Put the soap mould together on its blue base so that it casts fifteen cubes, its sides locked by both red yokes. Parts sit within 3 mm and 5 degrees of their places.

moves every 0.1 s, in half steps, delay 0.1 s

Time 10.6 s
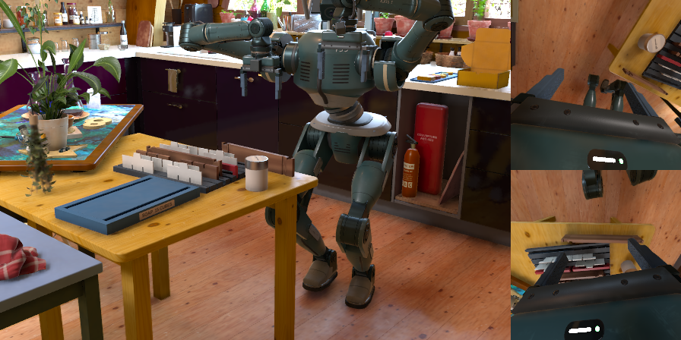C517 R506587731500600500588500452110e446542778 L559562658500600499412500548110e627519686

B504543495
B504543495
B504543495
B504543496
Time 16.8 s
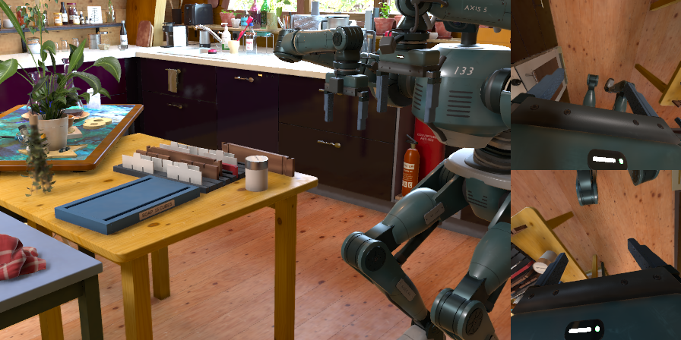C517 R554587627500600500555500416110e525542696 L567562538500600500445500584110e645519532

B573523444
B574523444
B573523445
B573523446
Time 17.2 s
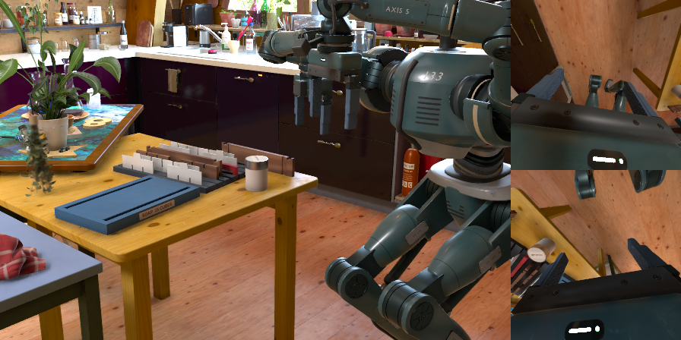C517 R531587617500600500541500409110e514542690 L529562526500600500459500591110e606519508

B571522446
B569522447
B567521449
B564521452
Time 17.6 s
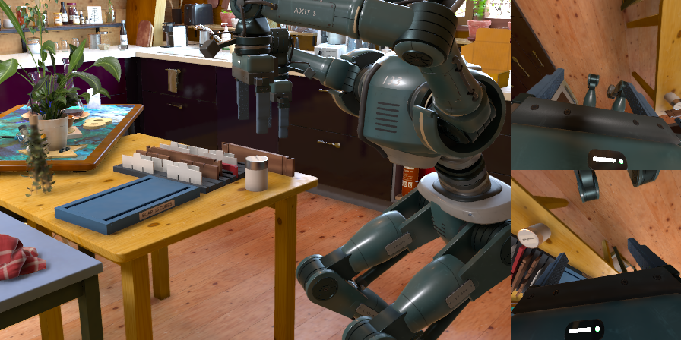C517 R505587610500600500524500403110e499542684 L488562521500600500476500597110e555519489

B561520454
B558519456
B554518459
B549516463
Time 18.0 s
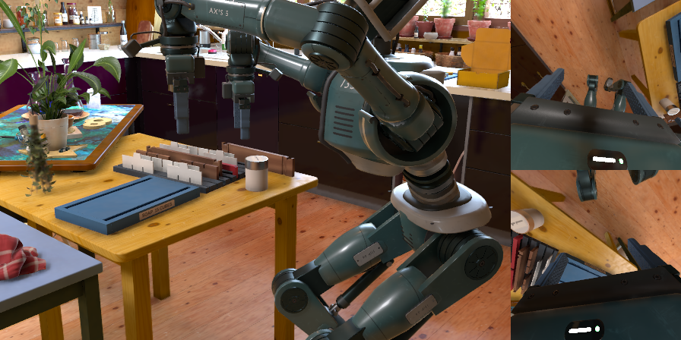C517 R488587608500600500513500401110e492542683 L460562522500600500487500599110e528519482

B545515466
B540513470
B535512473
B529510478
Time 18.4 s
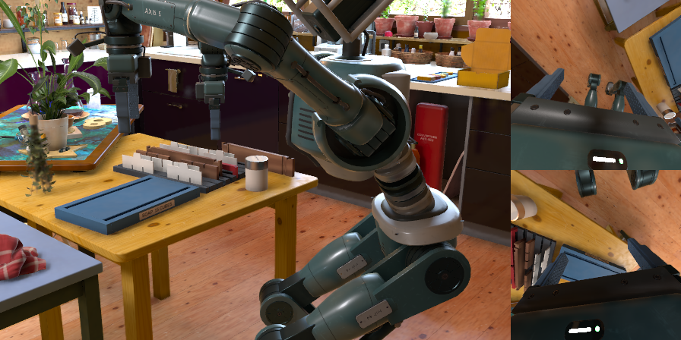C517 R473587608500600500504500400110e483542682 L437562524500600500496500600110e499519479

B523509482
B518507486
B512504490
B506502495
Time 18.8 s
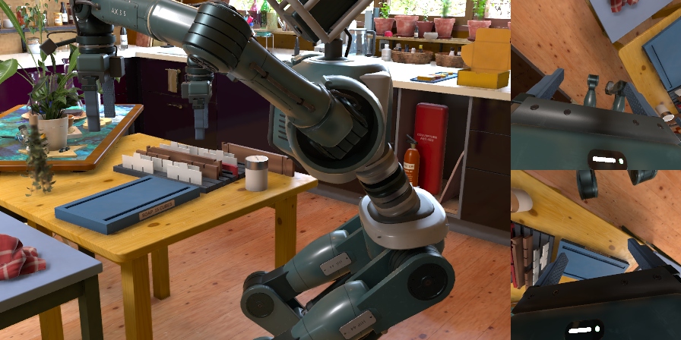C517 R466587608500600500499500400110e479542682 L426562527500600500501500600110e484519478

hold
hold
hold
hold
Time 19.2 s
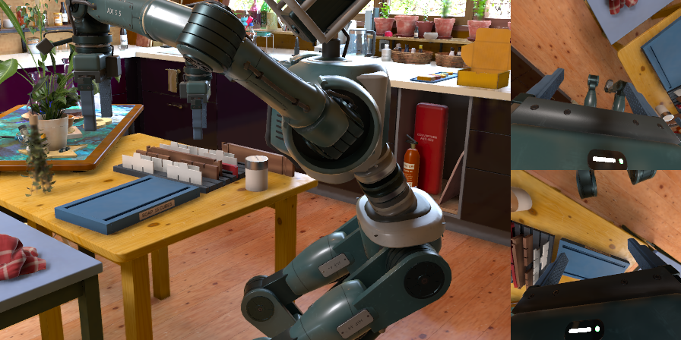C517 R465587608500600500498500400110e479542682 L425562527499600500502500600110e481519478

R498500503500500500460
R497500510500500500460
R494500527500500500460
R489500547500502500460
R484500572500504500460
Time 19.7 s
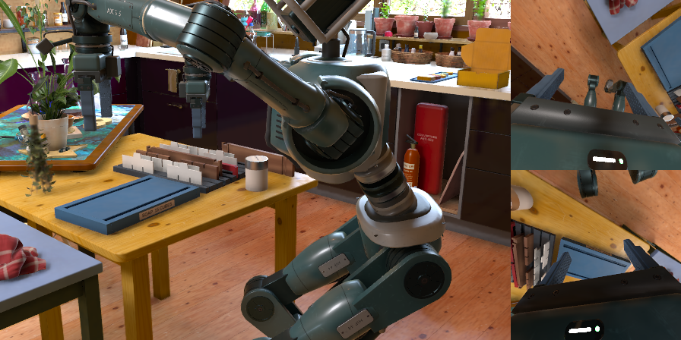C517 R464587611500600500498500400092e480543684 L425562527499600500502500600110e481519478

R480500590500508500460
R477500604500514500460
R475500610500518500462e576520553
R474500612500520500500
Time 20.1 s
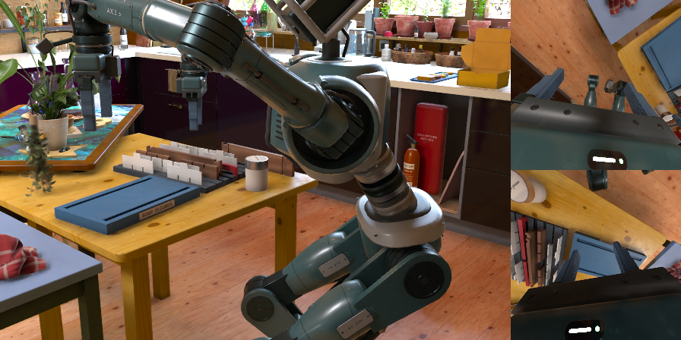C517 R460587631500600500491500400052e496549698 L425562527499600500502500600110e481519478

R473500614502522501500
R476500613500522500500
R476500613500522500500
R474502612502522501500
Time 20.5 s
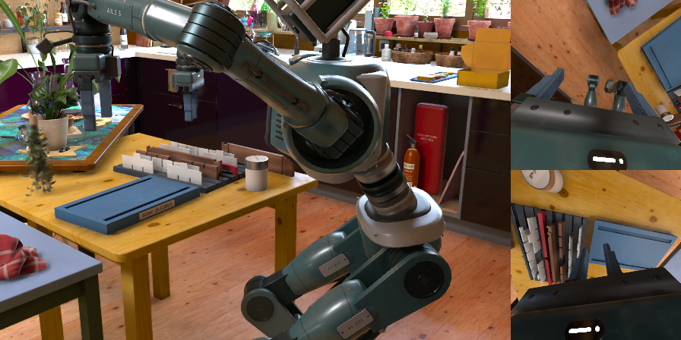C517 R455587652500600500477500403027e506553703 L425562527499600500502500600110e481519478

R474506612502522501500
R475512610502522501500
R475520610500522500500
R476532606500522500500
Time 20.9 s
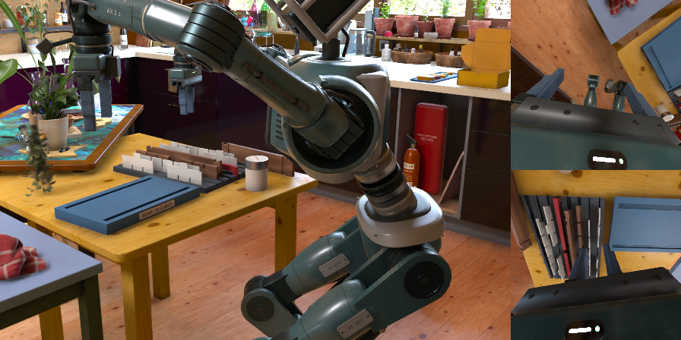C517 R450588675500600500462500407027e515556706 L425562527499600500502500600110e481519478

R475544603502522501500
R477564591502522501500
R481578577502520501500
R484590555502514501500
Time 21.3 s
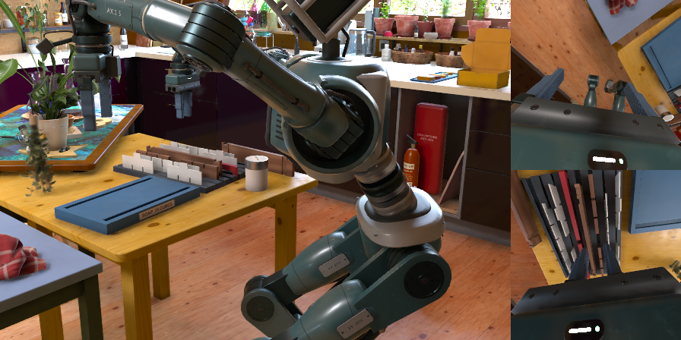C517 R445597696500600500448500415027e518559707 L425562527499600500502500600110e481519478

R488592537502510501500
R493582519
R498562508
R499536502
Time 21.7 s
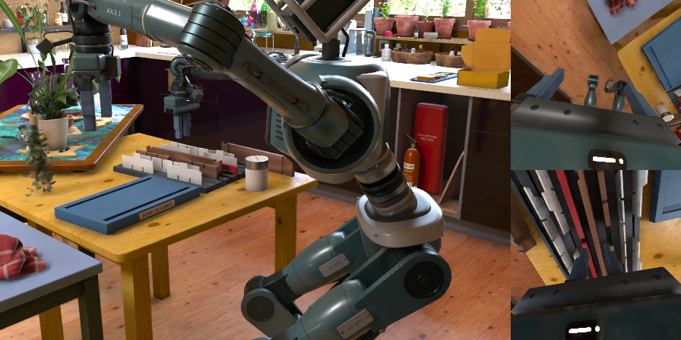C517 R443615705500600500442500419027e518562707 L425562527499600500502500600110e481519478

R498518499500500500500
hold
hold
hold
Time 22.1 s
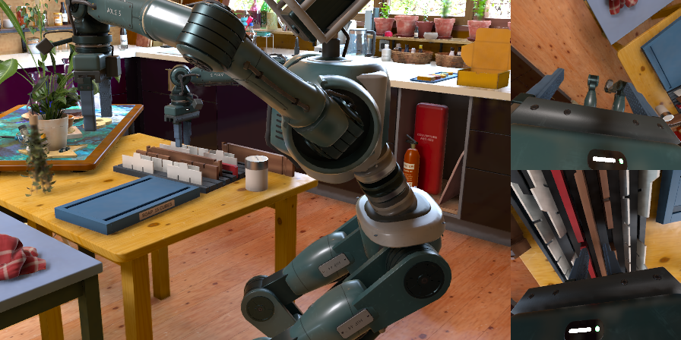C517 R443621706500600500442500419027e518563707 L425562527499600500502500600110e481519478

R500506500e498492499 Le499500502
R497512501
R495524501
R497538501
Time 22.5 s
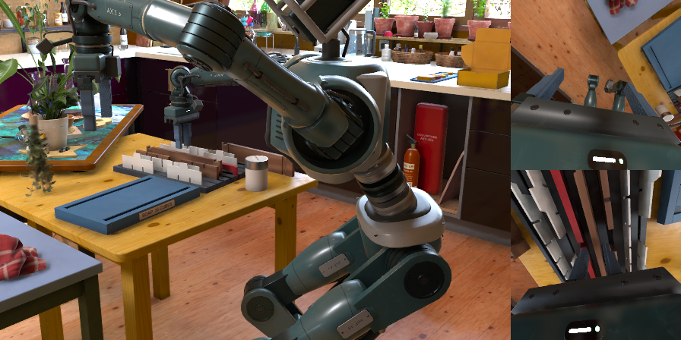C517 R442622706500600500442500419027e517562707 L425562527499600500502500600110e481519478

R499540502
R499534502
R500526500
R500518500
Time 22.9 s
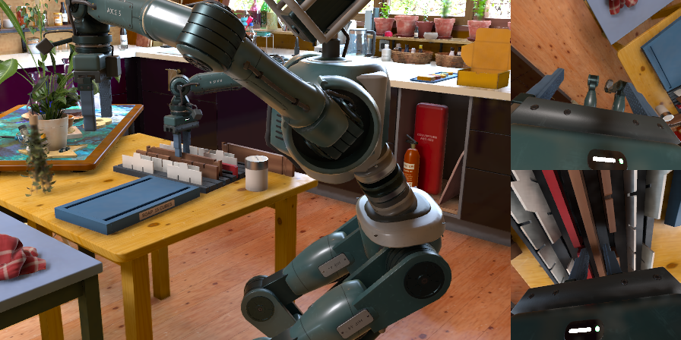C517 R442629706500600500442500419027e517563707 L425562527499600500502500600110e481519478

R500508500
hold
hold
R500500500500500500473
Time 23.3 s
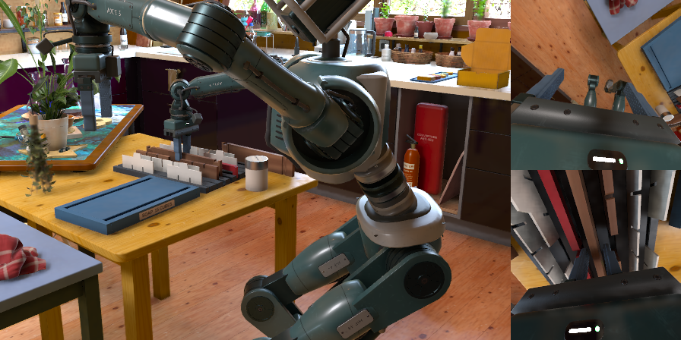C517 R442632706500600500442500419027e516563707 L425562527499600500502500600110e481519478

hold
hold
hold
hold
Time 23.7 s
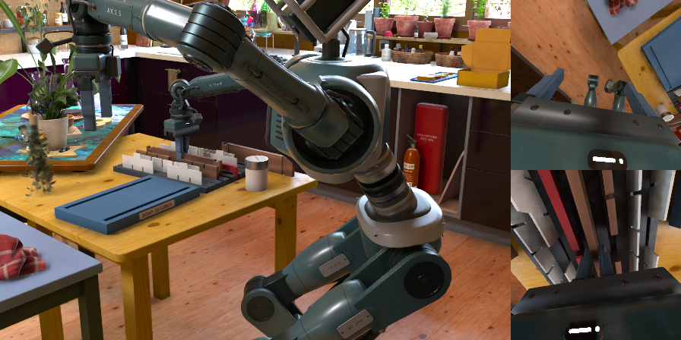C517 R442632706500600500442500419011e516563707 L425562527499600500502500600110e481519478

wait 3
R500496500
R500490500
R500474500
R499456497
R494434487500504500500
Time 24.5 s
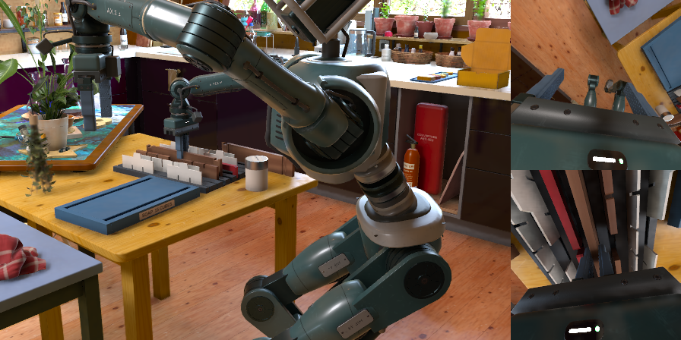C517 R442630706500600500442500419011e517563707 L425562527499600500502500600110e481519478

R485422475500508500500
R474428457500520500500
R467446446500530500500
R465464441500536500500
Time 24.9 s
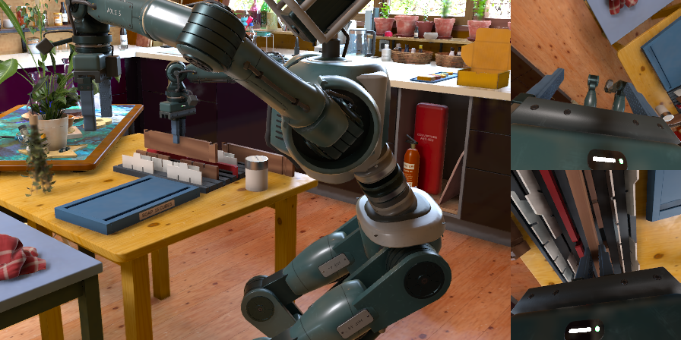C517 R438614699500600500434500425011e512560706 L425562527499600500502500600110e481519478

R468480444498538499500
R468490447498540499500
R469494450498540499500
R468496447500540500500
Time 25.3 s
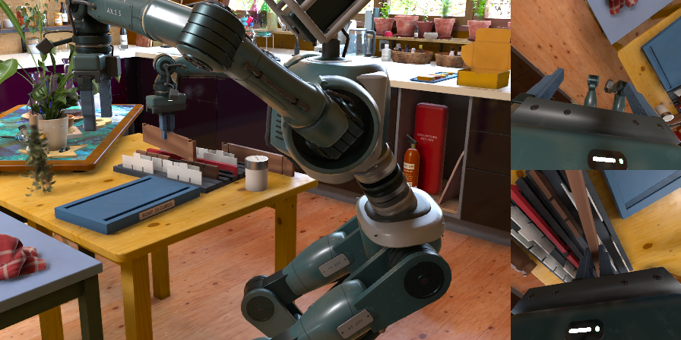C517 R431611688501600500415500447011e504559703 L425562527499600500502500600110e481519478

R470498448500540500500e460492481
R469498450500538500500e463488481
R469498450498538499500
R467498449497540501500
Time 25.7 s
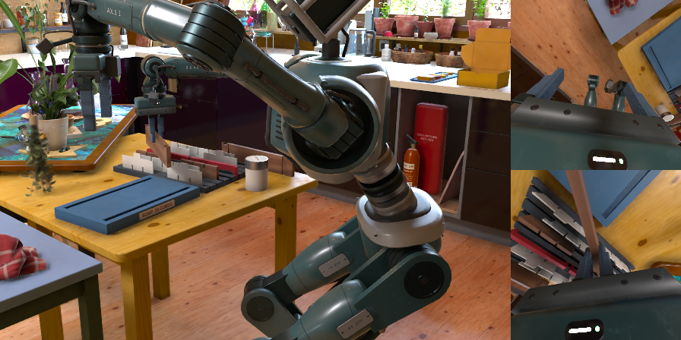C517 R426611679501600500405500469011e498558700 L425562527499600500502500600110e481519478

R468498447499540502500
R467498449500538500500
R469498450500538500500
R469498450500540500500
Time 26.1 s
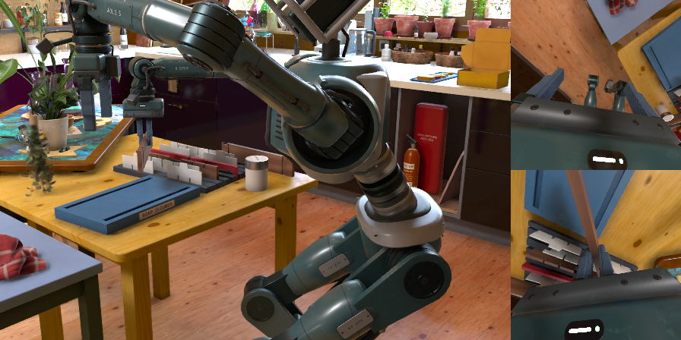C517 R419611668500600499400500497011e490557695 L425562527499600500502500600110e481519478

R470498448500540500500
R468498447500538500500
R467498449499538502500
R467498446499540502500
